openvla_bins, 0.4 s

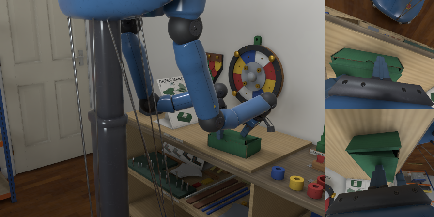R 380 117 1591, -29 67 69, -67 37 -64, 0. L 269 130 1610, 7 94 35, -73 -19 65, 0. Base. Camera 685, 0 -96 -29

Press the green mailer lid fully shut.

127 145 132 128 128 128 0 111 115 105 140 131 117 0 128 128 128
